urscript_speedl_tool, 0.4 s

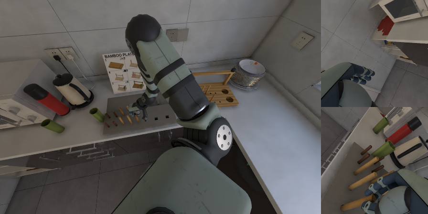R -152 585 327, 0 100 0, -98 0 20, 7, tips 13 29 104, 20 49 106, 5 49 106, -9 34 55. L -570 347 -170, -1 100 0, 99 1 -12, 81, tips 13 10 103, 18 -89 104, 3 -89 105, -11 -90 102. Base. Head -48 56. Camera 1502, 0 83 55, 100 0 0

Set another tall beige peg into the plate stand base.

speedl(in_tool([0.001, 0.000, -0.013, 0.00, 0.00, 0.00]), a=5) # right
rq_move(255) # right
set_thumb([0.002, 0.026, -0.007]) # right
set_index([-0.002, -0.012, -0.007]) # right
set_middle([0.000, -0.011, -0.007]) # right
set_ring([0.003, 0.000, -0.008]) # right
speedl(in_tool([0.000, 0.000, 0.000, 0.00, 0.00, 0.00]), a=5) # left
rq_move(0) # left
set_thumb([0.000, 0.000, 0.000]) # left
set_index([0.000, 0.000, 0.000]) # left
set_middle([0.000, 0.000, 0.000]) # left
set_ring([0.000, 0.000, 0.000]) # left
set_base([0.000, 0.000, 0.000])
set_head([0.00, 0.00])
